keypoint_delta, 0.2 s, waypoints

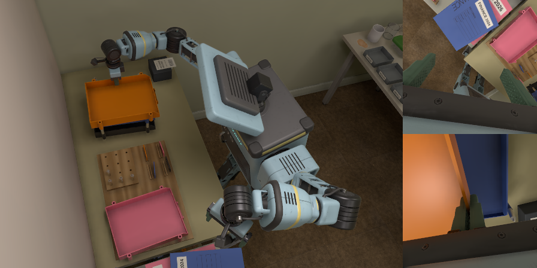R -298 1355 1175, 0 100 0, -26 0 97, 4. L 158 1043 354, -1 100 0, -78 -1 62, 110. Base. Camera 1611, 7 83 55, 100 -8 0

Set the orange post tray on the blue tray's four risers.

R486500555499499499502500491 L500500500 B500500500
